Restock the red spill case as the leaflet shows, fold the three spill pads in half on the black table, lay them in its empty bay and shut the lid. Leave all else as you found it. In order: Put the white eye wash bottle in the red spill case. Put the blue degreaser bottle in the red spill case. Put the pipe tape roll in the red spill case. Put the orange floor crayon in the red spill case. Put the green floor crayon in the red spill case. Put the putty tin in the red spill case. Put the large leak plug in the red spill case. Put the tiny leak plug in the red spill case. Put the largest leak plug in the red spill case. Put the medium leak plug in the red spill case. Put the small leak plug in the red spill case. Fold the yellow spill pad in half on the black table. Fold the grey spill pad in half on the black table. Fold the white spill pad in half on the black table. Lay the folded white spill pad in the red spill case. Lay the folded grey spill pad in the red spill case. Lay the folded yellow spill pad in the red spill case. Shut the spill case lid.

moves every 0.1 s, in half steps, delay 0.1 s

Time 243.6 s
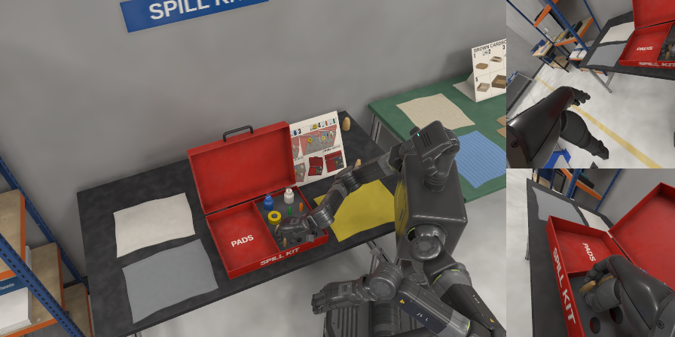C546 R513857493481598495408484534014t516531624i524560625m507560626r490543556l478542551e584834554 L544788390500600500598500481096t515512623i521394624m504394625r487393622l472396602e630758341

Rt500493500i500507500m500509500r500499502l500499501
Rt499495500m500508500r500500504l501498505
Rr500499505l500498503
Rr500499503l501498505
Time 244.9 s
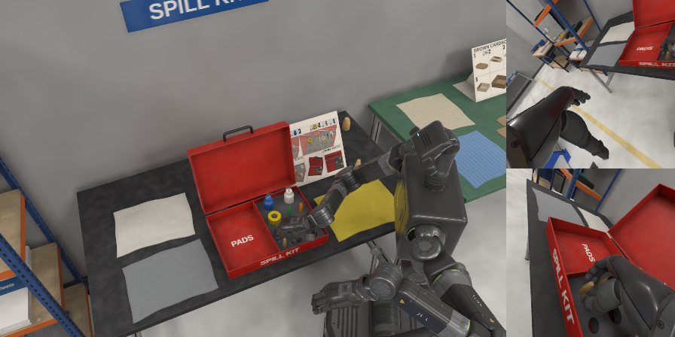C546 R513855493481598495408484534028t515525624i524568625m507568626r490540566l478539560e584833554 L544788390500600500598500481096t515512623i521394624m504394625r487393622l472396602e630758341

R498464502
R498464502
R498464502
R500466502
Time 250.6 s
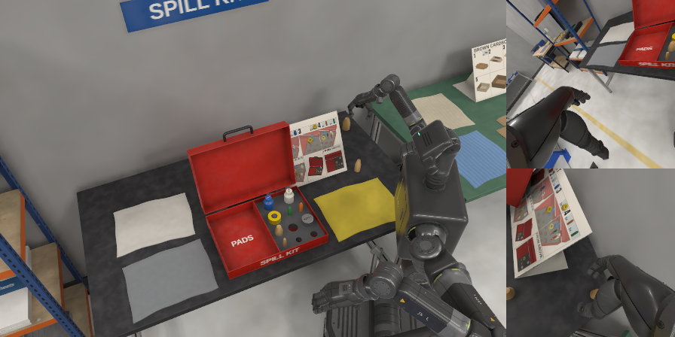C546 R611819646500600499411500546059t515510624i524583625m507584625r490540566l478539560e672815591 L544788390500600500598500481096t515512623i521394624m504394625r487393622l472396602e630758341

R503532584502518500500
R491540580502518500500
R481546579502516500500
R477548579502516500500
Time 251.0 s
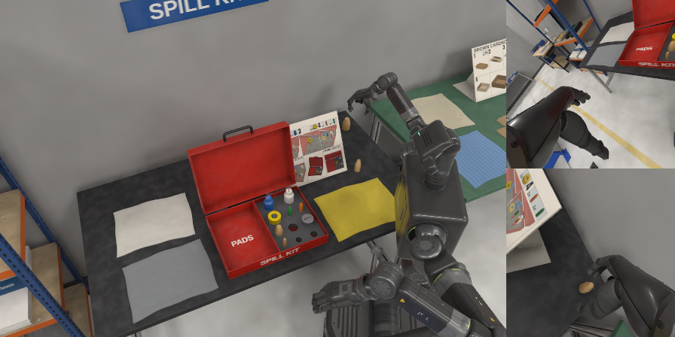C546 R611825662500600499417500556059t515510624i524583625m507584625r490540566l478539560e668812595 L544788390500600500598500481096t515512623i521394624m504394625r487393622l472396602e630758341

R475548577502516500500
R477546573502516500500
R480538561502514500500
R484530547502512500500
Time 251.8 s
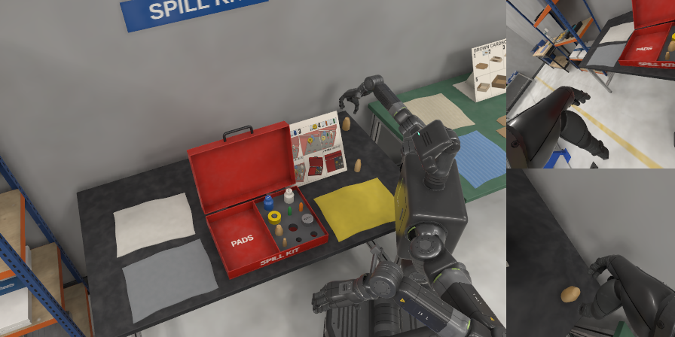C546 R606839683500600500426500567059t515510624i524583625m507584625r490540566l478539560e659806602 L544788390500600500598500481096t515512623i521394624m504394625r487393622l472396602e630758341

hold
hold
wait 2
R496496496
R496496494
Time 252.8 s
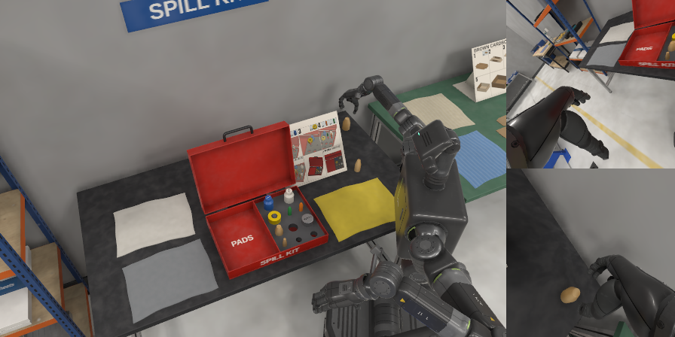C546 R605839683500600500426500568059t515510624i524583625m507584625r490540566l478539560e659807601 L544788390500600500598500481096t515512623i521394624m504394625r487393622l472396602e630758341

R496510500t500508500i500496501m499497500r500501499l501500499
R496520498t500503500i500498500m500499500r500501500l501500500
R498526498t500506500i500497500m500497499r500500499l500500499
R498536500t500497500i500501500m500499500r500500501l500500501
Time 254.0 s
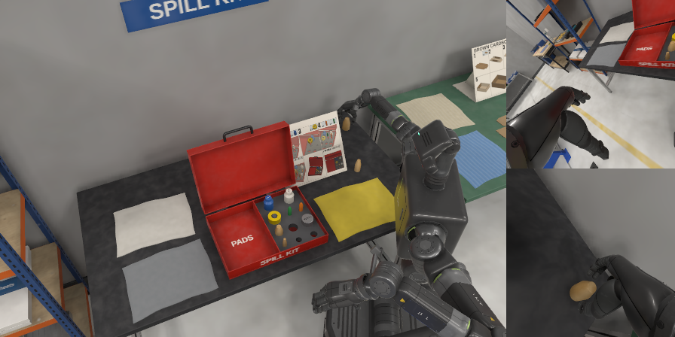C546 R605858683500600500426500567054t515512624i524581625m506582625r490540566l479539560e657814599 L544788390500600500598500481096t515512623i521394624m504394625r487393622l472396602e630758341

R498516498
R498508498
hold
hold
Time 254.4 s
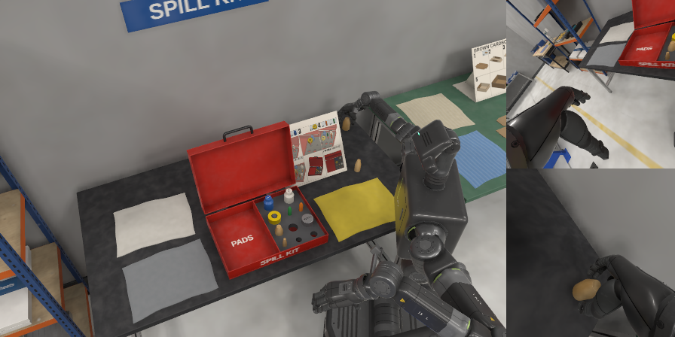C546 R605861683500600500426500568054t515512624i524581625m506582625r490540566l479539560e656814598 L544788390500600500598500481096t515512623i521394624m504394625r487393622l472396602e630758341

hold
R498496500t500506500i500494500m500495500
Rt500512500i500489500m500489500
R498496500500502500500t500512500i500488500m500488500
Rt500510500i500490500m500489500
Rt500501500i499500500m500501500r500500499l500500499
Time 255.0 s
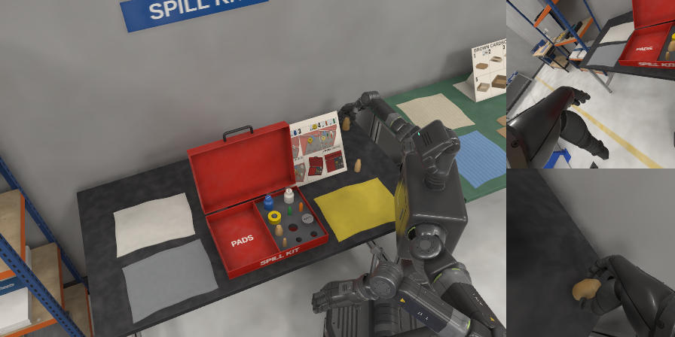C546 R605861683500600500427500568036t515521625i524571625m506572625r490540566l479539560e656814598 L544788390500600500598500481096t515512623i521394624m504394625r487393622l472396602e630758341

Rt500508498i499499499m500499499r500500497l500500498
Rt501516496i499497499m499497498l501500497
Ri499494498m499494497r500500497
Rt501516496i499490498m500490497r500500497l501501497
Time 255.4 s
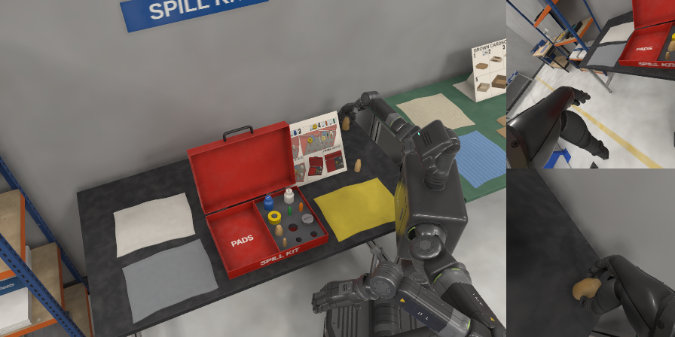C546 R605861683500600500427500568034t515524624i524572625m506573625r490540564l479539558e656814598 L544788390500600500598500481096t515512623i521394624m504394625r487393622l472396602e630758341

Rt501515497i499489498
Rr500500497l500500498
Ri499491498r500500497l500500498
Rt501517496l500500498
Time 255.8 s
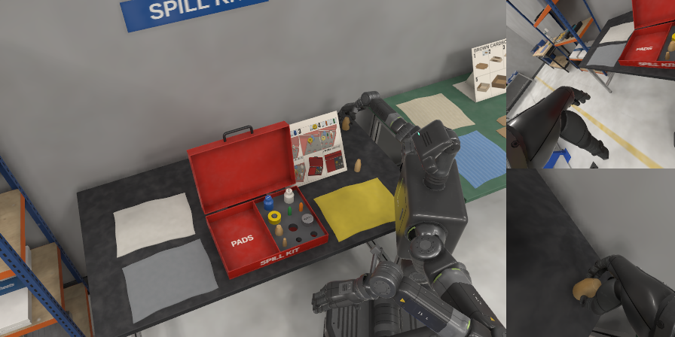C546 R605861683500600500427500568033t515522624i524570625m507571625r491540560l479540555e656814598 L544788390500600500598500481096t515512623i521394624m504394625r487393622l472396602e630758341

Rm499492498r499501497l500501498
Rt501514497i499494499m499494499l500501498
Rt501512497i500495499m500495499
Rr500501499l500501498
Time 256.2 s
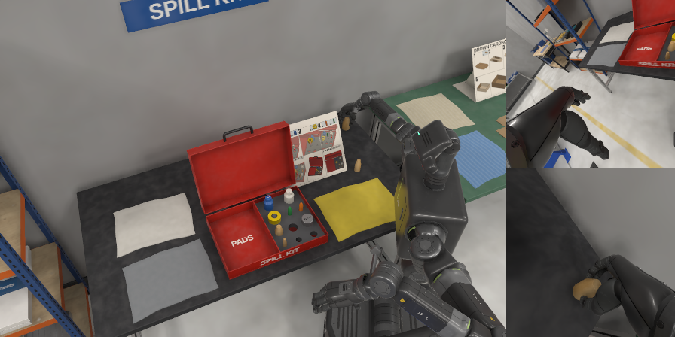C546 R605861683500600500427500568034t515523624i524570625m506572625r490541557l479541552e656814598 L544788390500600500598500481096t515512623i521394624m504394625r487393622l472396602e630758341

R498490498r500501499
R498478498
R498462498
R498448498r500501499
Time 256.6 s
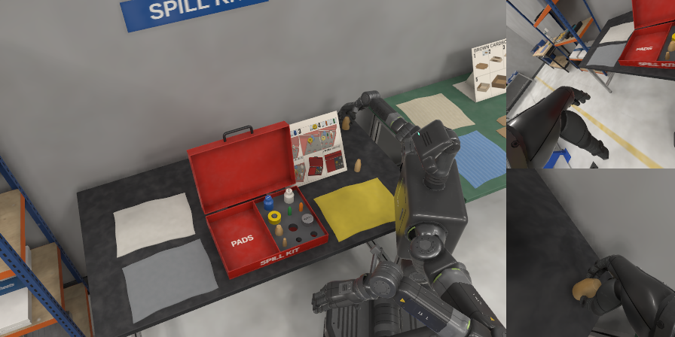C546 R605858683500600500427500568034t515522624i524570625m507572625r490542556l478541551e657814599 L544788390500600500598500481096t515512623i521394624m504394625r487393622l472396602e630758341

R500434494500498500500
R502426486
R505430468500496500500
R510444446500492500500
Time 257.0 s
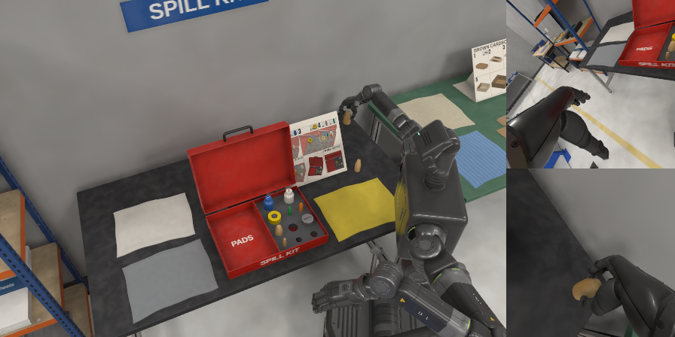C546 R606847682500600500426500568034t515522624i524570625m507572625r490543556l478542551e660811599 L544788390500600500598500481096t515512623i521394624m504394625r487393622l472396602e630758341

R517460423498486500500t501513498i499494499m500493498
R521470411498484500500t501515497i498493499
R523474407498484500500t501517496i498492498m499492497
R521478407498486498500e548526454
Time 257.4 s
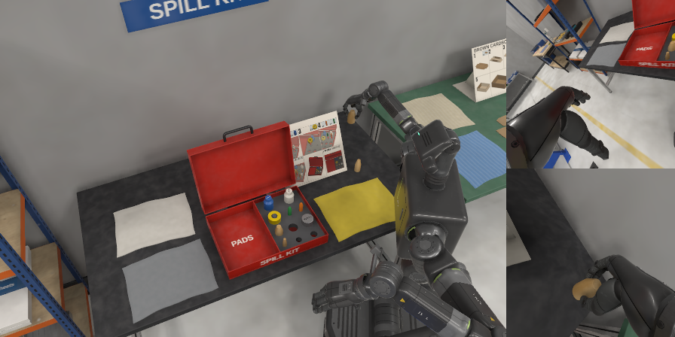C546 R610838665499600500420499560033t515523624i524570625m507572625r490543556l478542551e669817592 L544788390500600500598500481096t515512623i521394624m504394625r487393622l472396602e630758341

R517478407498486498500
R511480406498484500500m500492498
R501482404498482500500
R493484402498482500500
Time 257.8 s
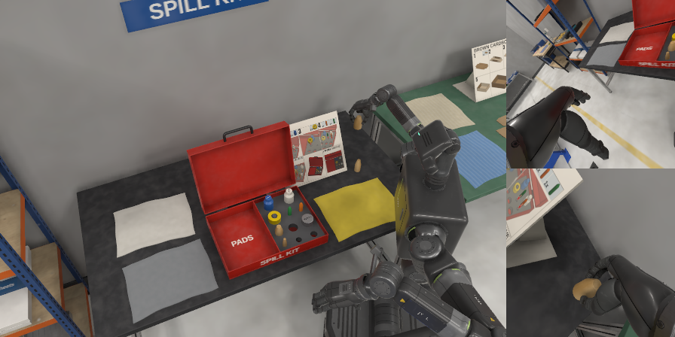C546 R613835650500600500415499553033t515523624i523570625m506571625r490543556l478542551e676822583 L544788390500600500598500481096t515512623i521394624m504394625r487393622l472396602e630758341

R487486402498482500500
R483488405498482500500
R483488405498482500500
R483488403498482500500
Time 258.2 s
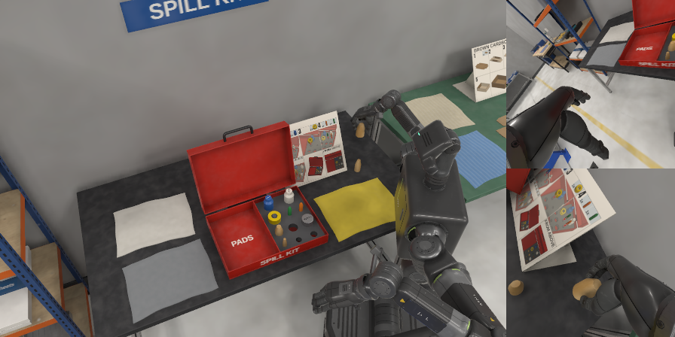C546 R612832632500600501410500543033t515523624i523570625m506571625r490543556l478542551e680825577 L544788390500600500598500481096t515512623i521394624m504394625r487393622l472396602e629758341

R479488405498482500500
R471488409498484500500
R459490417498486500500
R443494426
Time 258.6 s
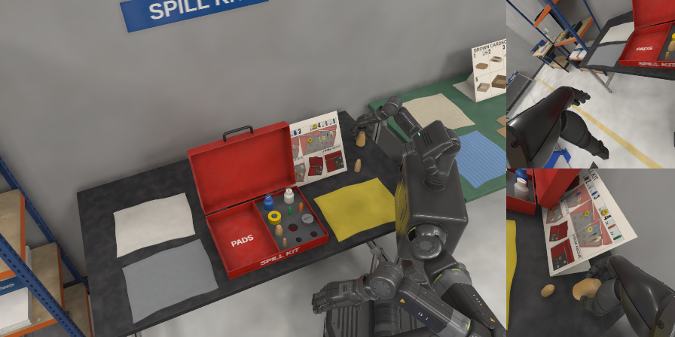C546 R607830612500600500405500532033t515523624i523570625m506571625r490543556l478542551e681827573 L544788390500600500598500481096t515512623i521394624m504394625r487393622l472396602e629758341

R430496434498496500500
R422496441500496500500
R422498443
R422498443
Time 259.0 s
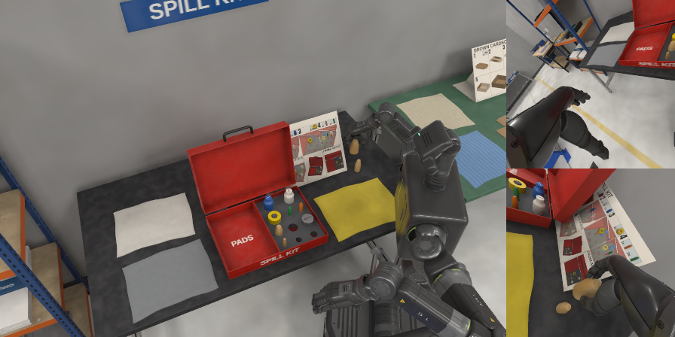C546 R595829601500600500405500530033t515523624i523570625m506571625r490543556l478542551e677827578 L544788390500600500598500481096t515512623i521394624m504394625r487393622l472396602e629758341

R422498443498498500500
R420496441
R418496441500496502500
R418496441500496502500
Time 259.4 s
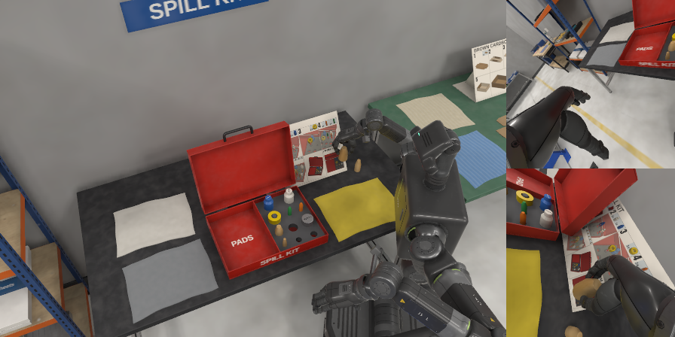C546 R579829588500600500404500528033t515523624i523570625m506571625r490543556l478542551e667822589 L544788390500600500598500481096t515512623i521394624m504394625r487393622l472396602e630758341

R420496443
R420496441
R422496443498498502500
R424498445498496502500
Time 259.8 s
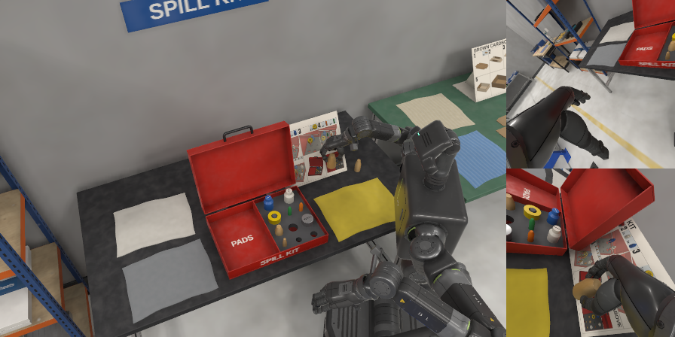C546 R566829578500600500404500527033t515523624i523570625m506571625r490543556l478542551e653812601 L544788390500600500598500481096t515512623i521394624m504394625r487393622l472396602e630758341

R428498447e407474527
R428498443500498500500e390516502
R430498434500500500500e377550478
R433498426500506500500
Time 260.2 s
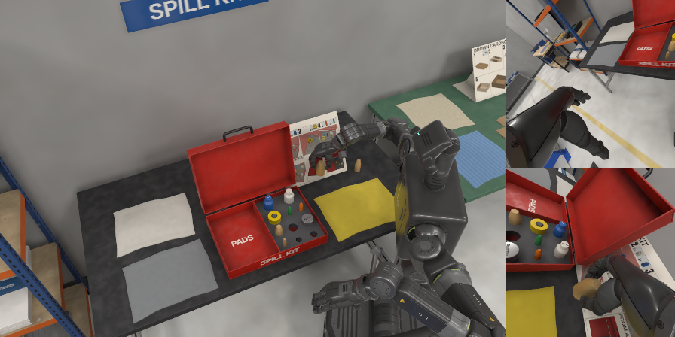C546 R553829567500600500403500526033t515523624i523570625m506571625r490543556l478542551e632813602 L544788390500600500598500481096t515512623i521394624m504394625r487393622l472396602e630758341

R443500420500512500500t500512497i500494499m500494498
R449498416498514502500t499511498i500495499
R453500414498514502500t500513497i500494499e392522448
R453500414500514500500t500515497i499493499m500493498e392498454
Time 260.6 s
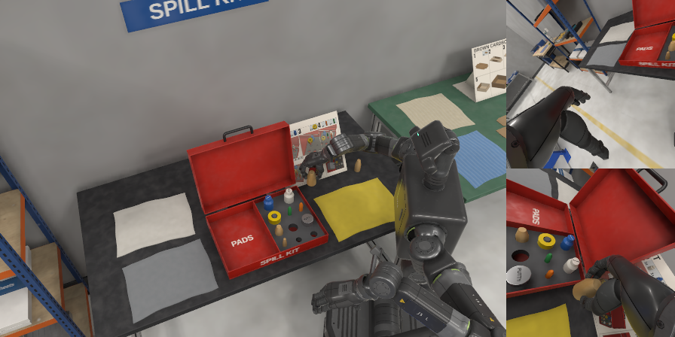C546 R541829549500600499406500534034t514522624i524570625m506572625r490543556l478542551e610821592 L544788390500600500598500481096t515512623i521394624m504394625r487393622l472396602e630758341

R453500416500516500500t501517496i499492498m500492497e394480458
R453500416500516500500e398474456
R453502416500516500500e404470451
R455504418500514500500t502517496m500492498e410460453
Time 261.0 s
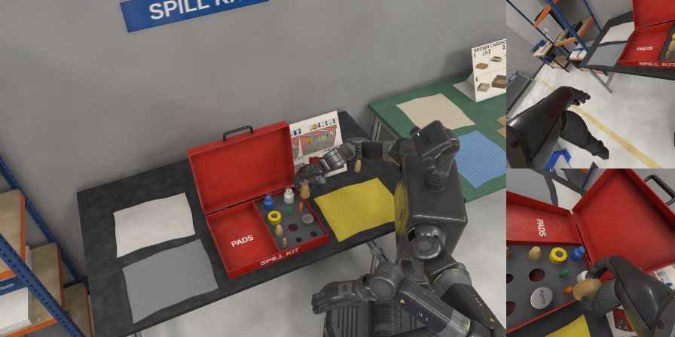C546 R533829533500600500410500544033t514523624i524570625m506571625r490543556l478542551e590817583 L544788390500600500598500481096t515512623i521394624m504394625r487393622l472396602e630758341

R457512421500514500500e420456459
R462528433500510500500e437458466
R466544445498506500500e457470474
R475552463e477486481
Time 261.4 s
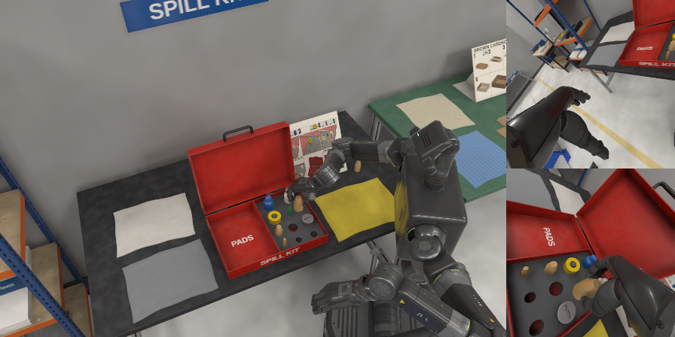C546 R525834519500600501413500550033t514523624i524570625m506572625r490543556l478542551e577809575 L544788390500600500598500481096t515512623i521394624m504394625r487393622l472396602e630758341

R481552475498502502500e489502484
R487542484
R492530490t502515497i499494499
R496514496t502511498i499495499m500494498
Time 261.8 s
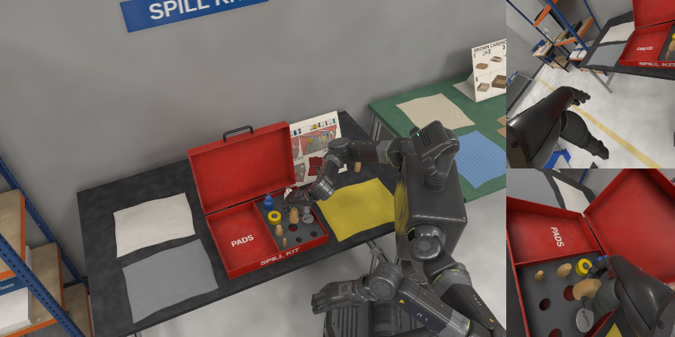C546 R522842514499600500414499551033t514523624i524570625m506571625r490543556l478542551e576810573 L544788390500600500598500481096t515512623i521394624m504394625r487393622l472396602e630758341

hold
hold
hold
hold
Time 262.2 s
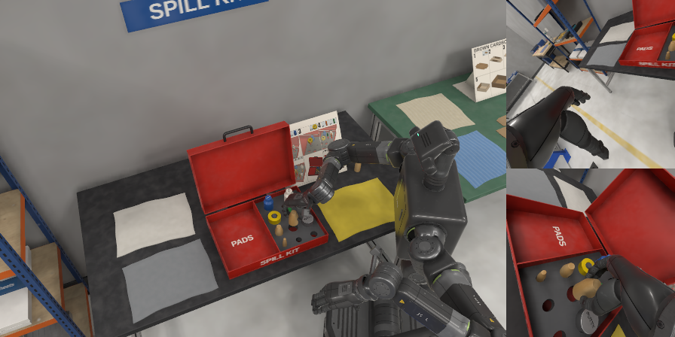C546 R522843514499600500414499551034t515522624i524570625m506571625r490543556l478542551e576811573 L544788390500600500598500481096t515512623i521394624m504394625r487393622l472396602e630758341

hold
hold
R502500504
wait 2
R500498504500500498500
hold
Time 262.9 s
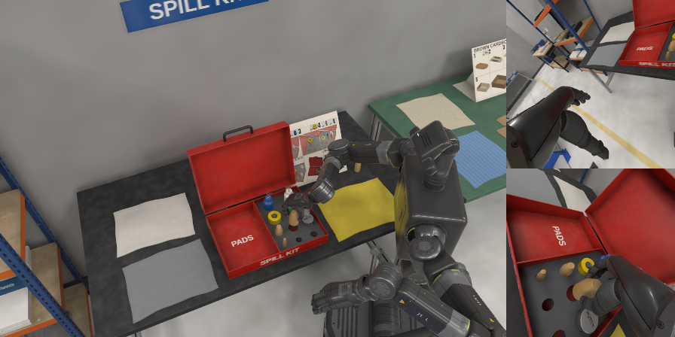C546 R523843514500600500414500551034t515522624i524570625m506571625r490543556l478542551e576811573 L544788390500600500598500481096t515512623i521394624m504394625r487393622l472396602e630758341

hold
R498502502
R498508502
R500512502
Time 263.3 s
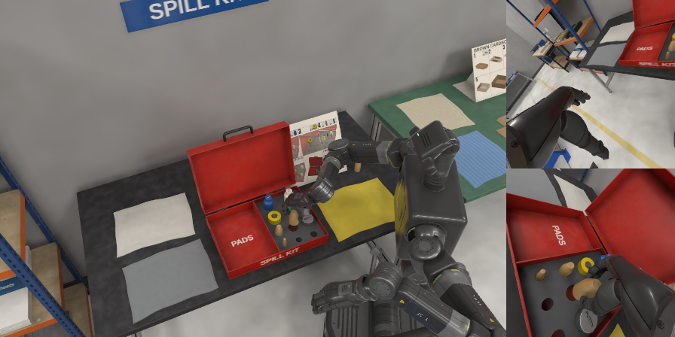C546 R523843515500600500414500551034t515522624i524570625m506571625r490543556l478542551e576811573 L544788390500600500598500481096t515512623i521394624m504394625r487393622l472396602e630758341

R500512502500500502500
R498510502
R498510502
R498510502
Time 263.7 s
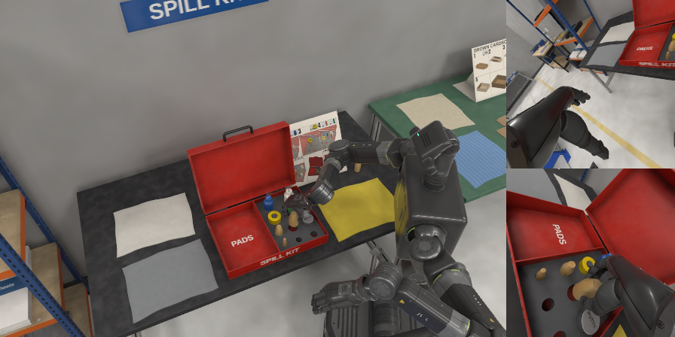C546 R522846515499600500414499551034t515522624i524570625m506571625r490543556l478542551e577812573 L544788390500600500598500481096t515512623i521394624m504394625r487393622l472396602e630758341

R500512502
R500512502502500500500
R500512502
R498510502
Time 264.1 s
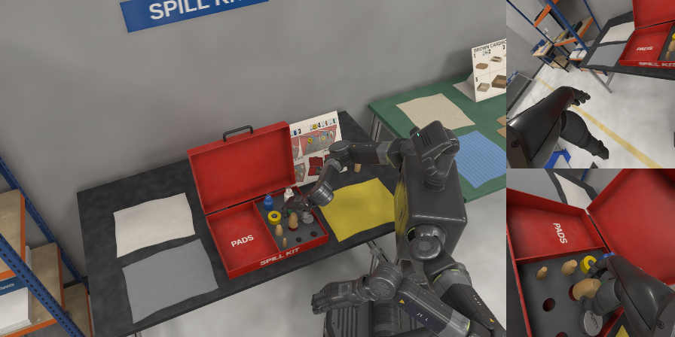C546 R522849515499600501414499551034t515522624i524570625m506571625r490543556l478542551e578813573 L544788390500600500598500481096t515512623i521394624m504394625r487393622l472396602e630758341

R498512502
R498512502
R500512502
R500510502
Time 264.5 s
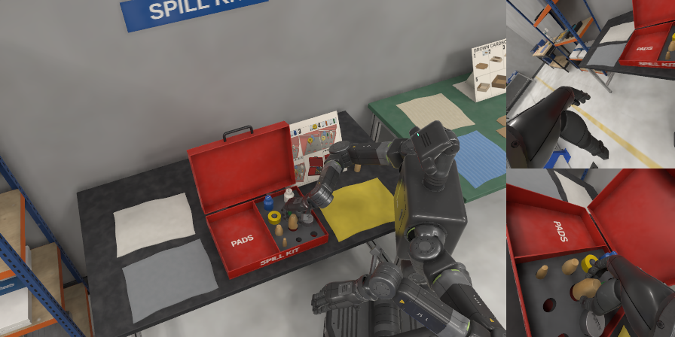C546 R522851515499600501414499551034t515522624i524570625m506571625r490543556l478542551e578814573 L544788390500600500598500481096t515512623i521394624m504394625r487393622l472396602e630758341

R500510502
R500510502
R500512502t500512497
R500512502
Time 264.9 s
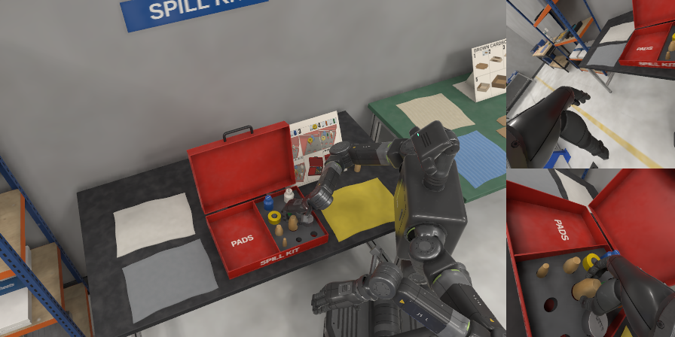C546 R522853515499600501414499551034t515522624i524570625m506571625r490543556l478542551e579815572 L544788390500600500598500481096t515512623i521394624m504394625r487393622l472396602e630758341

R500512502
R500512502
R500512502
R500510502
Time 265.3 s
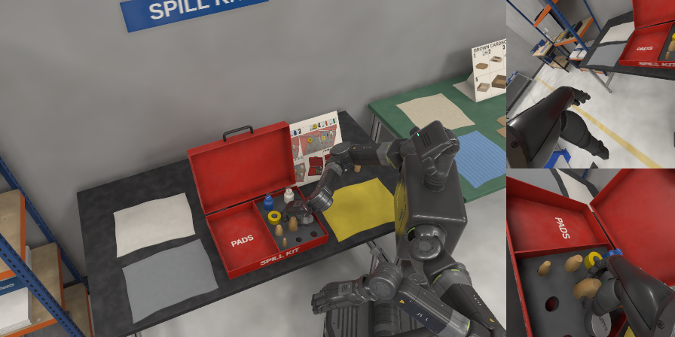C546 R522855515499600501414499551034t515522624i524570625m506571625r490543556l478542551e580816572 L544788390500600500598500481096t515512623i521394624m504394625r487393622l472396602e630758341

R500510502
R500512502
R500512502
R500512502
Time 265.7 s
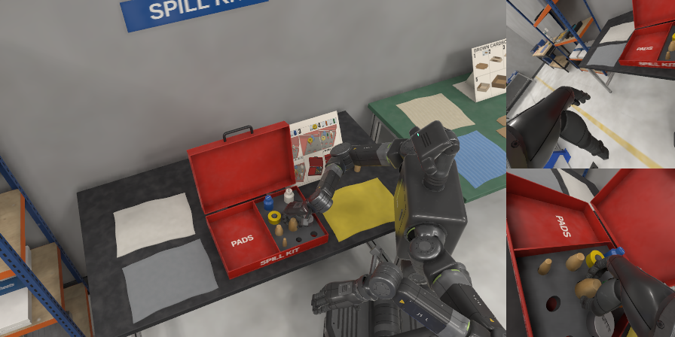C546 R522858515499600501414499551034t515522624i524570625m506571625r490543556l478542551e580817572 L544788390500600500598500481096t515512623i521394624m504394625r487393622l472396602e630758341

R500510502
R500508502
hold
R500500502t501513498
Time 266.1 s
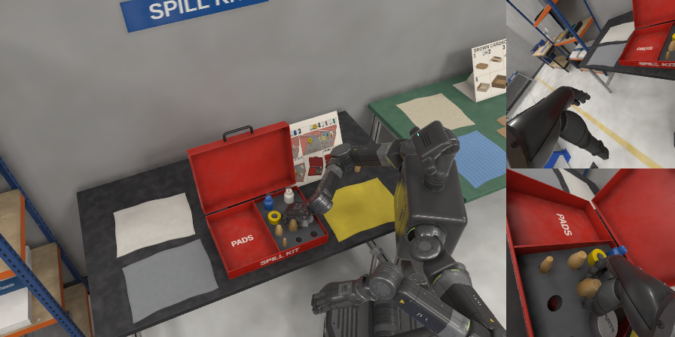C546 R522859515499600501414499551033t515522624i524570625m506571625r490543556l478542551e581818572 L544788390500600500598500481096t515512623i521394624m504394625r487393622l472396602e630758341

Rt501515497i499494499m500493498
hold
hold
Rt501515497
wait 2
Rt500507499i500497499m500497499
Rt500499500i500501500m500500501
Rt500499500m500501500
Rt500498500i500502500m500502500
Rt500498500i500502500m500502499
Rt500497500i500503500m500503500
Rt500495500i500505500m500504500r500498503l500499501
Rt500496500i500505500r500498506l500498505
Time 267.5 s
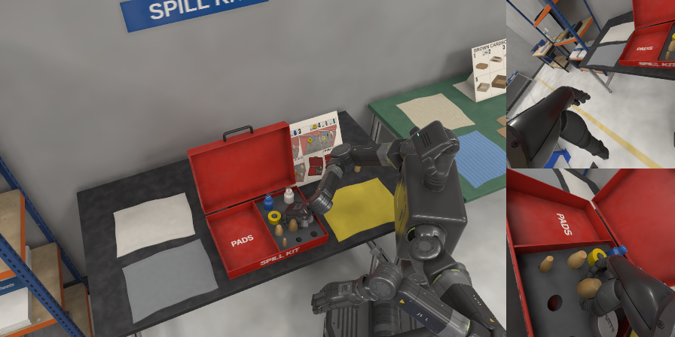C546 R522859515499600501414499551044t515517624i524576625m507576625r490541557l478541551e581818572 L544788390500600500598500481096t515512623i521394624m504394625r487393622l472396602e630758341

Rr500499505l500499504
Rm500501500r500499503l500500505
Rr500500502l501499504
Rr500500502l501499504
